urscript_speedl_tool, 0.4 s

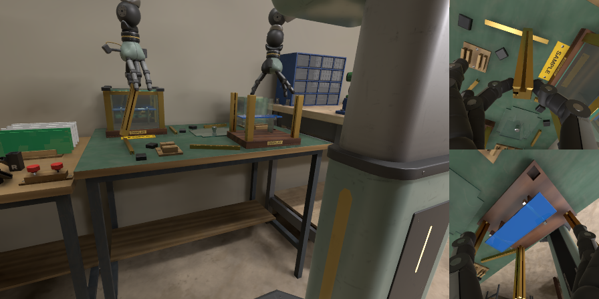R 203 40 1043, -5 99 -12, 94 0 -33, 126, tips 0 -76 145, 23 102 129, 0 74 147, -23 102 129. L -331 25 851, 0 100 -1, -67 0 74, 19, tips 0 18 145, 23 -77 145, 0 -18 146, -23 -78 145. Base. Camera 1027, 1 29 96, 100 -3 0

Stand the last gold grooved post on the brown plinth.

speedl(in_tool([-0.001, -0.002, 0.001, 0.01, -0.01, 0.00]), a=5) # right
rq_move(1) # right
set_thumb([0.000, 0.000, 0.000]) # right
set_index([0.000, 0.000, 0.000]) # right
set_middle([0.000, 0.000, 0.000]) # right
set_ring([0.000, 0.000, 0.000]) # right
speedl(in_tool([0.002, 0.002, 0.000, 0.00, -0.01, 0.00]), a=5) # left
rq_move(247) # left
set_thumb([0.000, 0.000, 0.000]) # left
set_index([0.000, 0.000, 0.000]) # left
set_middle([0.000, 0.000, 0.000]) # left
set_ring([0.000, 0.000, 0.000]) # left
set_base([0.003, 0.007, -0.297])
